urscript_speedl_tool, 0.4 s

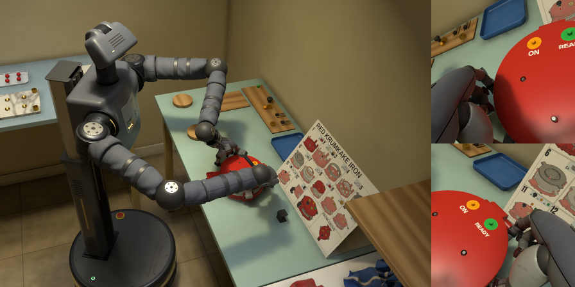R 206 1217 1169, -25 93 27, 74 1 67, 37, tips 9 12 124, 12 85 125, 6 43 68, -10 41 60, -21 40 55. L 94 1227 1289, 3 100 -6, -74 -2 -68, 36, tips 13 -12 113, 15 -82 114, 7 -43 74, -10 -40 66, -21 -39 59. Base. Camera 1295, 2 66 75, 100 -4 0

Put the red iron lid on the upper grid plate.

speedl(in_tool([0.000, 0.000, 0.011, 0.00, 0.00, 0.00]), a=5) # right
rq_move(208) # right
set_thumb([0.001, 0.031, -0.005]) # right
set_index([0.005, -0.031, -0.005]) # right
set_middle([0.000, 0.001, -0.006]) # right
set_ring([0.000, 0.000, -0.006]) # right
set_little([-0.001, 0.002, -0.003]) # right
speedl(in_tool([-0.003, 0.000, 0.009, 0.00, 0.00, 0.00]), a=5) # left
rq_move(199) # left
set_thumb([0.000, 0.000, 0.000]) # left
set_index([0.001, -0.004, 0.000]) # left
set_middle([0.000, 0.000, 0.000]) # left
set_ring([0.000, 0.000, 0.000]) # left
set_little([0.000, 0.000, 0.000]) # left
set_base([0.000, 0.000, 0.000])
